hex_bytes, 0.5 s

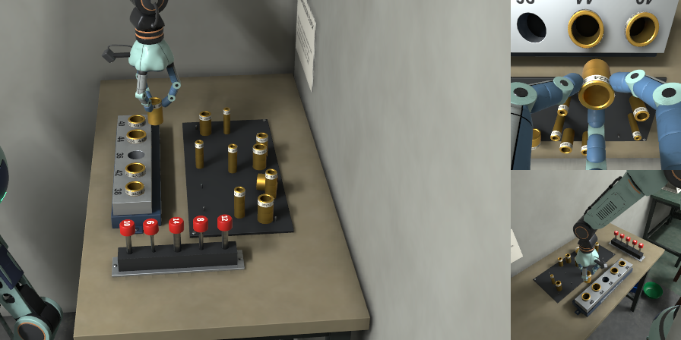R -212 888 1659, 1 100 1, 40 -1 92, 29, tips 0 -22 146, 20 11 146, -19 11 146. Base. Camera 1028, 1 54 84, 100 -1 0

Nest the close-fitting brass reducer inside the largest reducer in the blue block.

9666948B0800800800E688008008007F37FE7FA7F77F3807800800800
